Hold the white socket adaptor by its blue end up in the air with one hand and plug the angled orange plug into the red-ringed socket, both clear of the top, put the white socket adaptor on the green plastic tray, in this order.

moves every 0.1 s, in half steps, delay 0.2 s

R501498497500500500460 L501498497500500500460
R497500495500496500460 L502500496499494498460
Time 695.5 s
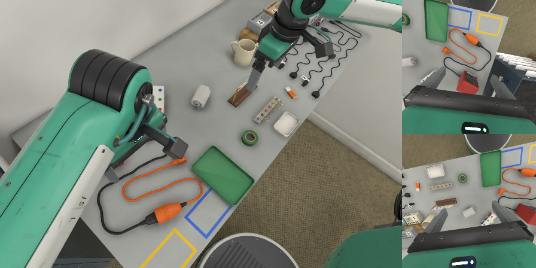C561 R554608349500600500434500425110e646567355 L482613290500600499434500425110e455570202

R493506493500490500462 L504504495495486496464
R486514490500478500500 L507510496488472493500
R478524486500466500500 L511516495483456490500
R472532483500454500500 L517520493477442487500
R465536480500448500500 L519522492474434484500
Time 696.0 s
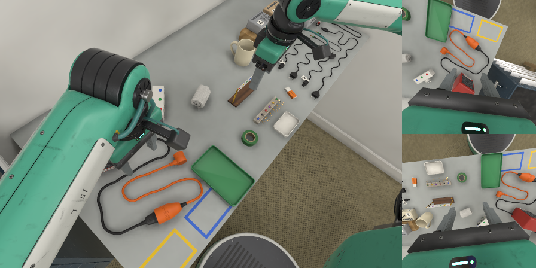C561 R551610348500600500443500418066e644568355 L483614290504600494446497416060e455571203

R464538479500446500500e460506508 L520522494472430483500e506512520
R464540479501444502500e460506505 L521524495472428483500
R465540480501444502500e458510506 L522522497473430485500
R465540480500444500500 L522522497473430485500
R464538479500444500500 L522522497473428482500
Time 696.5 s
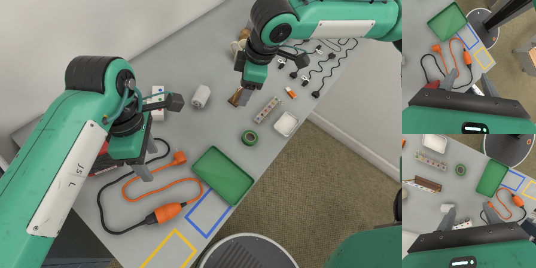C561 R542621344500600500489500401066e635570357 L488621289528594479504477403060e457573209

R464538479500446500500 L521524498473428482500
R464538479501446502500 L520522501473428482500
R464540479501444502500e456514503 L521522503473428482500e487520477
R465542480500444500500e454514500 L521524505479428480500e480522463
R465544480500444500500e452518501 L520528508490428478500e476528446
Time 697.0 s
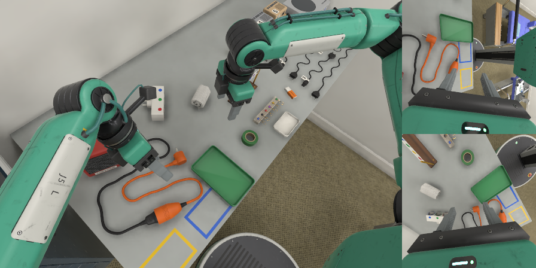C561 R532632339500600500539500408066e624574359 L494627290555582483554450433060e454580206

R465544480500446500500 L517532510503430476500
R464546479500446500500 L516534513515430475500
R464548479499446503500 L515534514520430477500
R465550480501444502500 L511534517523428477500
R466550482500444500500e451524495 L510536518526428478500
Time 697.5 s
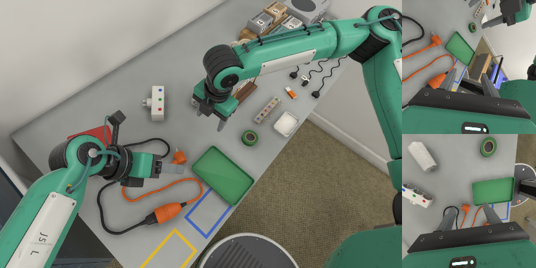C561 R522645334501600500580499440066e612579359 L499636294570567524571434477060e447587190

R466550482500446500500e455522494 L507536514527428479500
R466548482501448502500e457524493 L506534513524430479500
R470544484501452502500 L508528512524436479500
R473540485498454501500 L507524510523442480500e511436541
R471544486498452501500 L506528508523438480500e510462561
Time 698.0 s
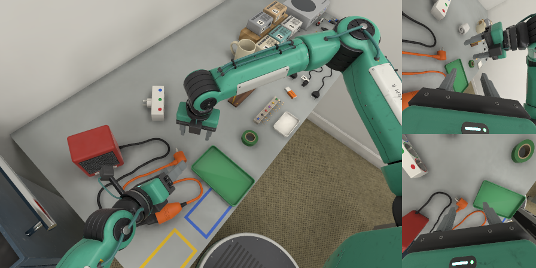C561 R512658330500600500599500486066e601586358 L501646298548544576561421507060e444593172

R470546484500450500500 L497534507521434481500
R469544483501450502500 L495536503521436481500
R470540484501456502500 L496530501520442484500
R480526489500470500500 L499518498514458488500e505562547
R491512494500484500500 L502510499507476493500
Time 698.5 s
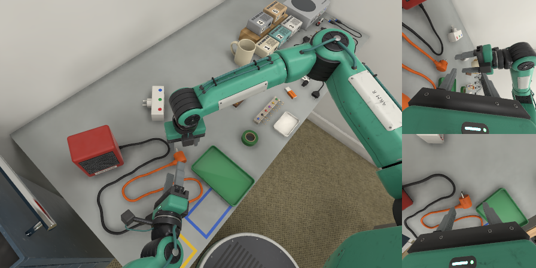C561 R504671326500600500595500530066e591593356 L500654300503522598537409519060e446590186

R499504496501492502500 L503502501505488497500
R501504497501496502500 L503500501504494499500
R499500498 L503498501503496501500
R499500498500498500500 L502500499
hold
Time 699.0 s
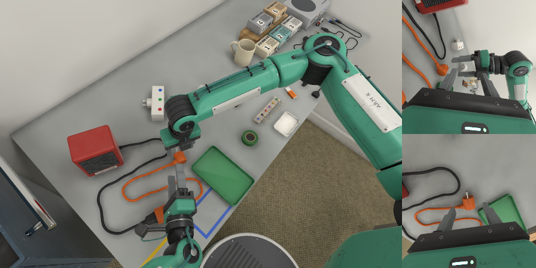C561 R502674325500600500591500542066e587596354 L500657300487516598530406519060e447600193

hold
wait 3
R503496498 L502496499
hold
hold
L503498498
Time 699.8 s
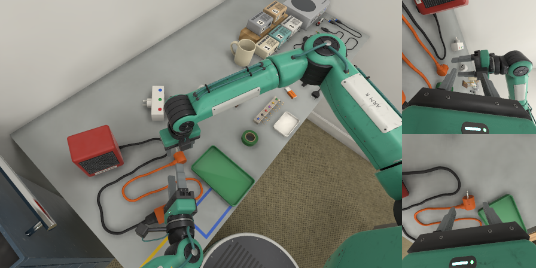C561 R502674325500600500590500543066e587596354 L500657300486516598529406519060e447601193

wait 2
R500508500
R500522500
R498538501
R498550501498500501500e489526498
R500554500
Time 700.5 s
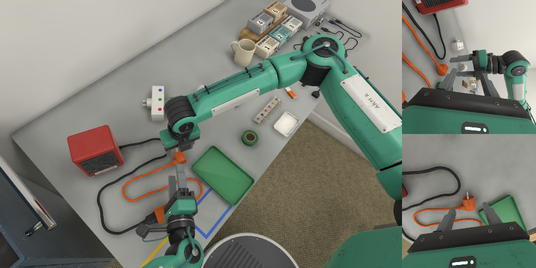C561 R502676325500600500590500543066e587597354 L501657300486516598529406519060e447601193

R500548500
R500532500
R502520499
R502508499
hold
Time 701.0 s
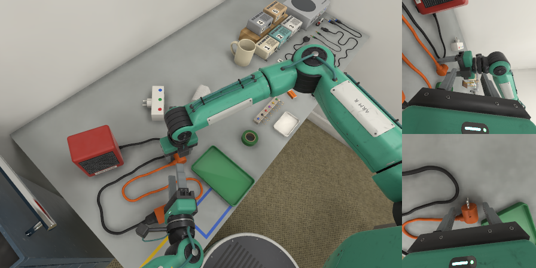C561 R501689325500600499591500543066e585604353 L500657300486516598529406519060e447601193

hold
R502498499500498500460
R502498499500498500460
R501498497500500500460
R501498497500500500460
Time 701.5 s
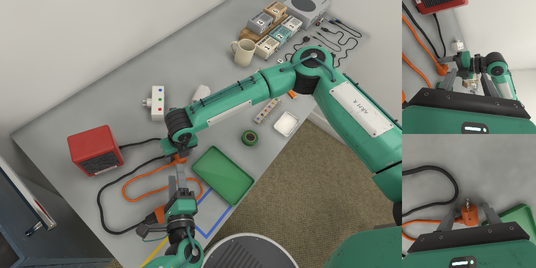C561 R501690325500600499590500543066e585605353 L501657300486516598529406519060e447601193

R502498499500500500490
R502498499500500500490
R502498499501500502490
hold
hold
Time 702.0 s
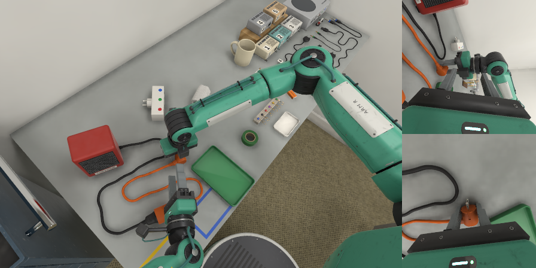C561 R501690325500600499590500543036e585605353 L500657300486516598529406519060e447601193

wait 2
R502486499
R502474499498502501500 L501498502
R497454499495508503500 L500500507
R492438503490514510500e522476511 L499500513
R488428508484522518500 L499502523
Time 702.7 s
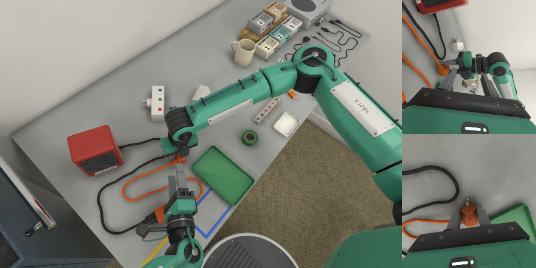C561 R501688325499600499590501543036e586604354 L500657300486516598529406519060e447601193

R487428509480528523500 L499502530
R485430510476532526500 L496504534e506498527
R484440508477530523500 L497504531
R489458505484520516500 L498502518
R491474501491512511500 L498500508
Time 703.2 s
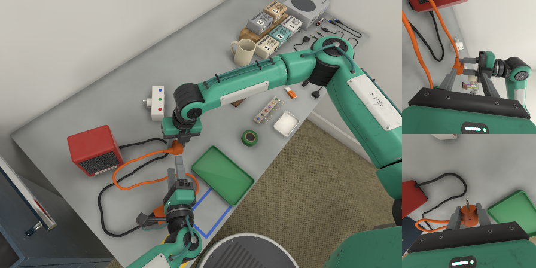C561 R498670327482597486595521521036e597600358 L500658307486516598529406519060e448601198

R496486498495506506500 L499498503
R499490498 L501498502
R500494500499502503500
hold
hold
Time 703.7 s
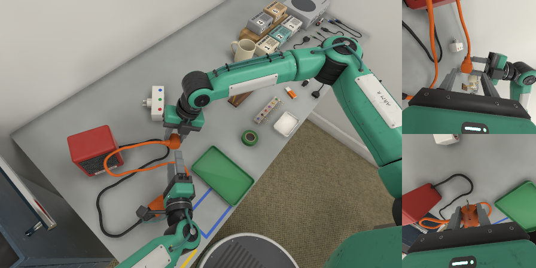C561 R496664328472594480595530509036e602600359 L499658310486516598529406519060e449601200

hold
hold
hold
R499496496
R499496496498500501500
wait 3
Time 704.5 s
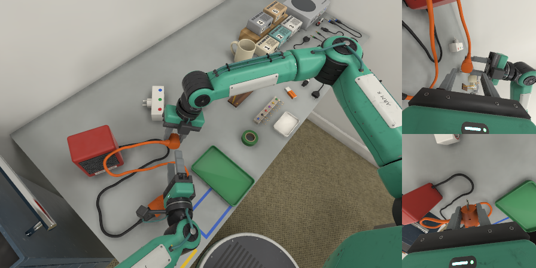C561 R495664328471594480595531508036e602600359 L499658310486516598529406519060e449601200

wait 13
L500498500
L501500504
L501504512
L500508522499500498500
L498510533
L498512540
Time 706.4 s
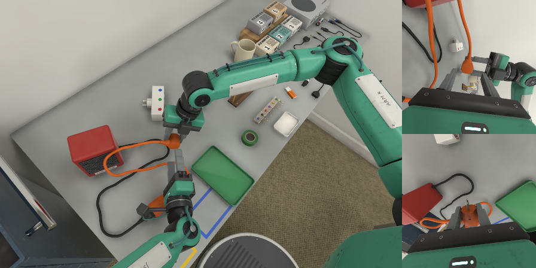C561 R496664328471594480595531508036e602600359 L499659312486516598529406519060e450602201

L496510541e512512528
L496508534e512504528
Re494500499 L496504527502500499500
L498502518
L500496510
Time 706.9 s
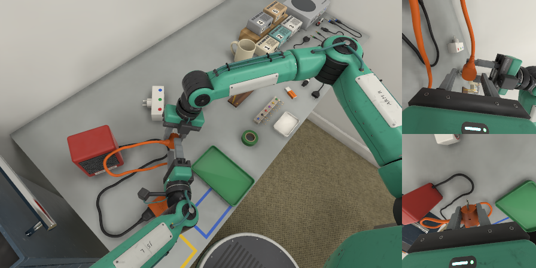C561 R496664328471594480595531508036e602600359 L498663322486516598529406520060e452604208

L499500503
hold
L501498497
L501498497500500500460
L501498497500500500460
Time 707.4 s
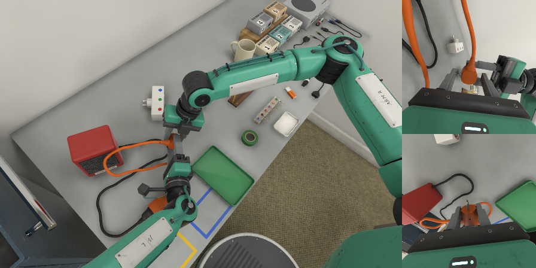C561 R496664328471594480595531508036e602600359 L498663325487516598528406519060e453604210

L501498497500500500460
L501498497500500500490
L501498497500500500490
L501498497500500500490
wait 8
R502498499500500500518
hold
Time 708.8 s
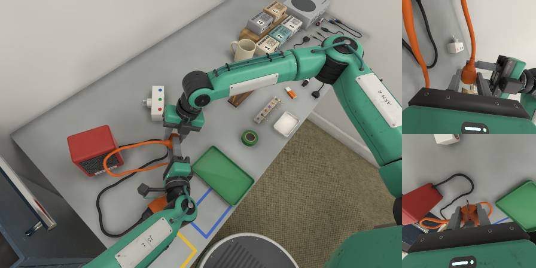C561 R495664328471594480595531508036e602600359 L498662325487516598528406519036e453604210

L501498497
R501498497
R503492498
R506482501
R509468506503500501500 L502496496
R512452514504500499500 L501496494499500503500
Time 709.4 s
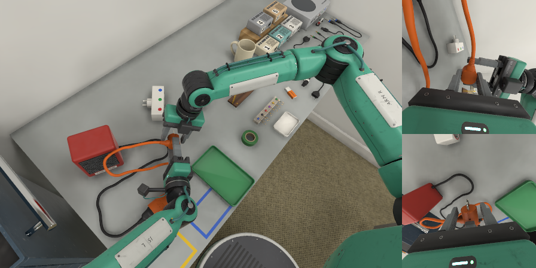C561 R496664328471594480595531508054e602599359 L498663325487516598528406520036e453605210

R509452530511502498500 L503496493499500506500
R497466553518504495500 L503496491498498511500
R483490574530506491512e466470489 L504494485498498518500
R466512593541508489500e444472482 L506490481497496524500
R458528599544508487500e431484477 L510490476496496529500
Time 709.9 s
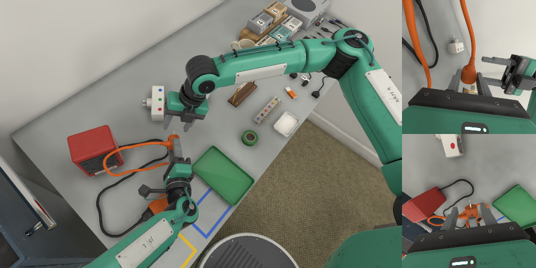C561 R497654335472595488595529509054e604594360 L498662324485517598531407521036e453603211

R458536601544508487500e423494472 L511488470495494535500
R458542601546508486500 L512486465493494543500e503490508
R460546597546506486500e416520465 L517484462492492549500e504502507
R463548591543506488500e419532463 L516484460493492551500e503514505
R469548582538506489500 L516488463494494548500e504506509
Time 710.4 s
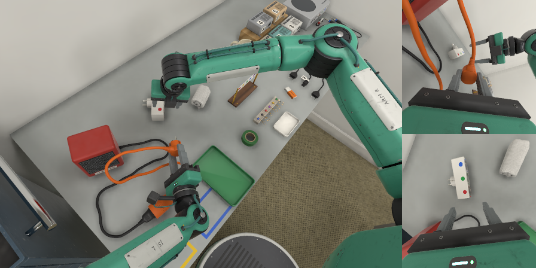C561 R487662362484595526599514510066e587589354 L500660317477515596556421526036e455598214

R473532564532506493500 L511486470496494537500
R483520536521504495500 L511490480496496522500
R492510520511502498500 L507494488499498513500
R497504509506500498500 L503494493500498507500
L502496496
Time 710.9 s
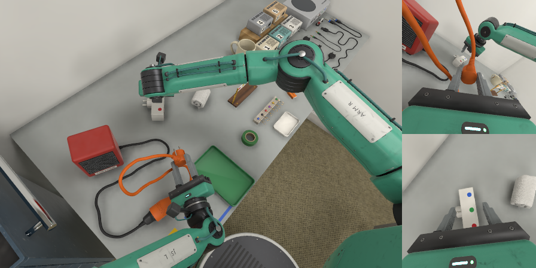C561 R479672381495585553600501507066e571596345 L504657309467511594578448533036e457598217

R499500498 L503496498499500503500
hold
L501498497
hold
hold
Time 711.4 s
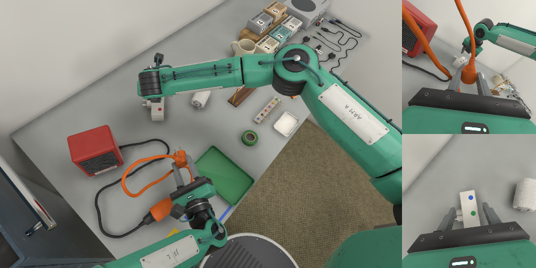C561 R478673383496583555600500507066e569597344 L504657308466509594580451534036e457598218

hold
hold
hold
R503496498
hold
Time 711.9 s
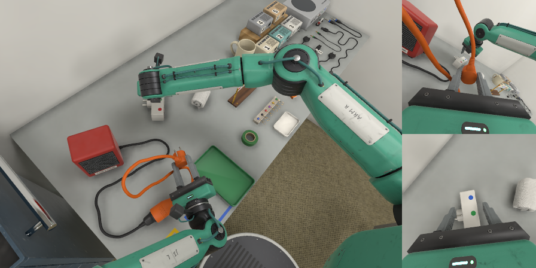C561 R478673383496583555600500507066e569597344 L504657308466509594580451534036e457598218

hold
R502498499
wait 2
R501504502
R501514509
R498526518
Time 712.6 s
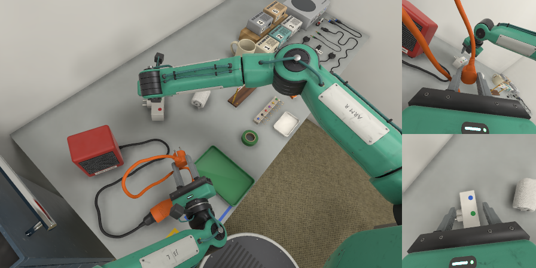C561 R478673383496583555600500507066e569597344 L504657308466509594580451534036e457598218

R498536526503500501500
R497544528
R499544530
R499538527
R500532522
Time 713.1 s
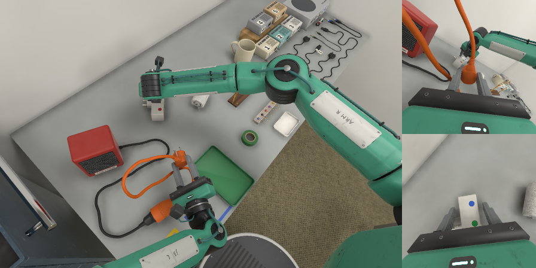C561 R477683390496583556600500507066e567604343 L504657308466509594580451534036e457598218

R500522514
R501512509
R501502502
hold
R502498496500500500460
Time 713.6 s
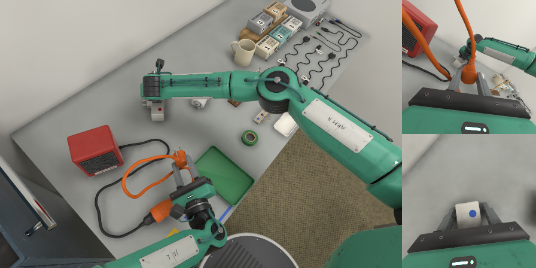C561 R477690395496583556600500507066e564611340 L504657308466509594580451534036e457598218

R502498499500500500460
R501498497500500500460
R502496496500500500490
R502496496500500500490
R502496499500500500490
hold
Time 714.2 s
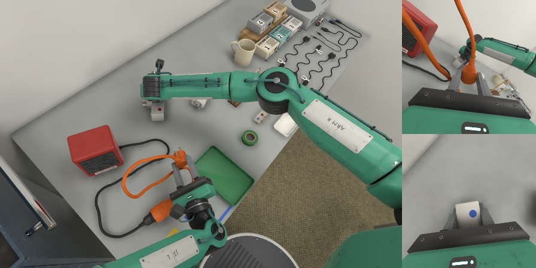C561 R477690394496583556600500507046e564611340 L504657308466509594580451534036e457598218

hold
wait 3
R503488498
R504476495
R510458490498506501500
R519446482497516499500e503464505
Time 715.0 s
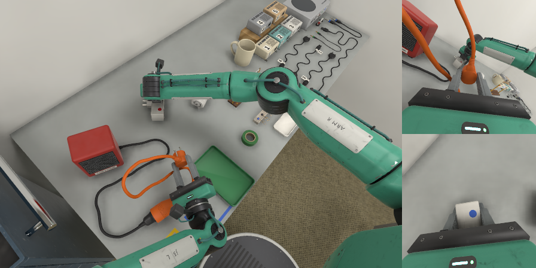C561 R477689395496583556600500507046e564611340 L504657308466509594580451534036e457598218

R534440468492532498500
R549442447489546498500
R565452432486560497500
R573466422484566498500
R576476412483570500500e518484512
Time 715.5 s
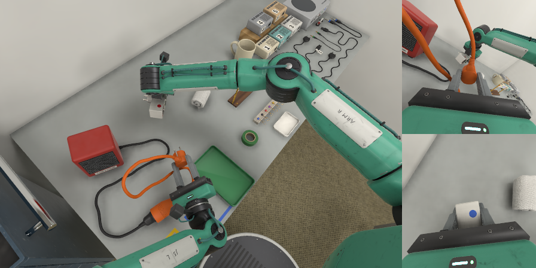C561 R484677388507585552599500486046e568601343 L504657308466509594580451534036e457598218

R575482411484568501500e528488517
R572486407485566503500e533494521
R568490408485562503500e539500522
R564492408488556503500
R557494410489548505500
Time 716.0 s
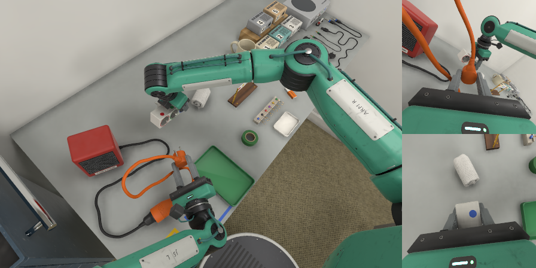C561 R502671366530591528574496433046e576596349 L504657308466509594580451534036e457598217

R550492417491542504500
R544494429492534503500
R530496448495524503500
R518498466497516502500
R509498482
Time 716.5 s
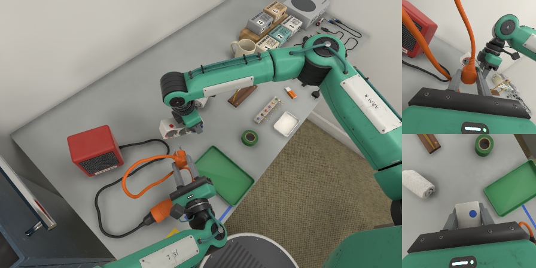C561 R516669345533594507541492409046e588597355 L504657308466509594580451534036e457598217

hold
R502498496498502501500e497498499
Re497498499
hold
hold
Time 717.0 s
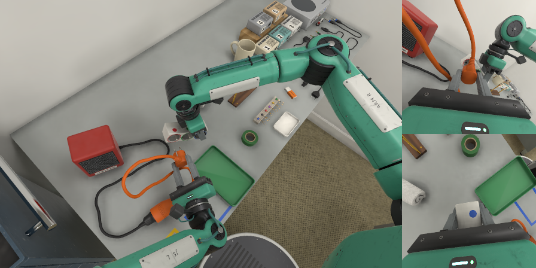C561 R519670340533594502534490406046e590597356 L504657308466509594580451534036e457598217

hold
hold
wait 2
L498502511499500503500
L496506527498502504500
L493506536
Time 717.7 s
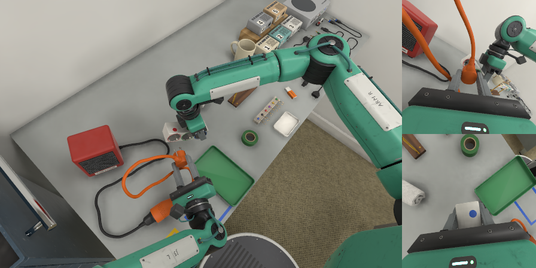C561 R519670340533595502534490406046e590597356 L504657308466509594580451534036e457598218

L488504539
L488502535
L489500530e509498513
L492500520e508496512
L495498513
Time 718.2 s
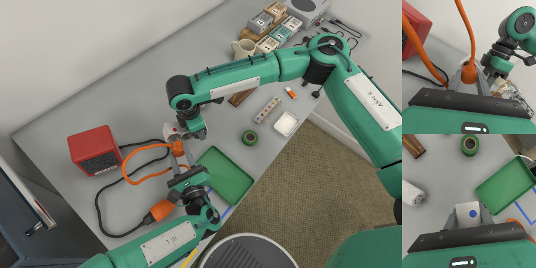C561 R519670340533595502534490406046e590597356 L501659318467510594581452534036e459599221

L495498511
L497498509
R499496498501498502500 L497498509
R500496500501496502500 L497498509
R500498500501496502500 L497498509
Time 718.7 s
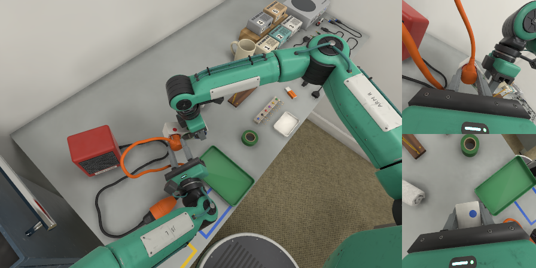C561 R519670340533595502534490406046e591597356 L500659322467510594581452534036e460598223

R499498498501494502500 L497498509
L497498507
hold
R500496493
hold
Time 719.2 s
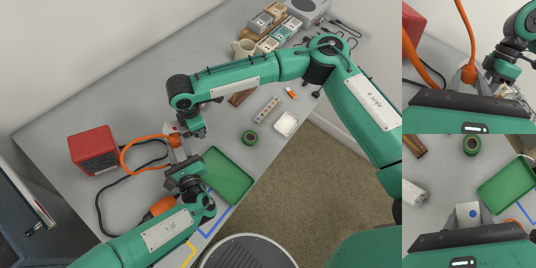C561 R518670342532595503534491406046e591597356 L499659324467510594581452534036e461598223

L498498504
R498496494501492502500 L496498508
R499496496501490502500 L495498511
R498496494501490502500 L495496511497494502500
R498496494501490502500 L500496510496492501500
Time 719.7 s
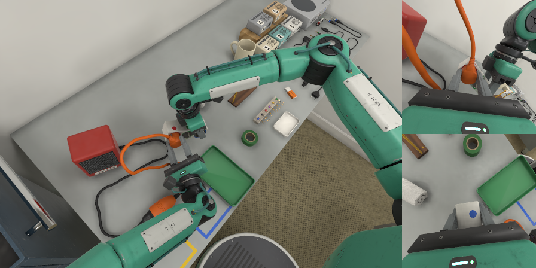C561 R518670342532595503534492406046e590597356 L499660325467510594581452534036e461599223

L496498508501502502500
Re493498497 L495500506508514502500e485520478
L495498506503504501500e488528482
R499496488501492502500 L499494506493488500500e502520503
L500494507498498501500
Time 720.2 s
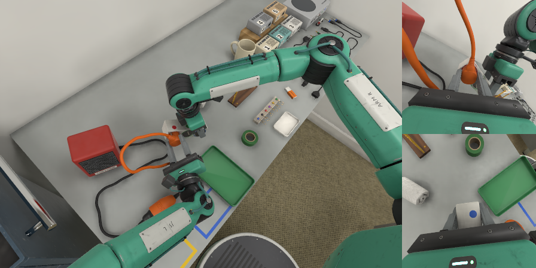C561 R518670343532595504535492407046e590597356 L498660326469508595582452531036e460600223

L499498506507514503500
L496500505501504502500
L499496506494488499500
L499496506498496501500
L498498504507512503500e492498488
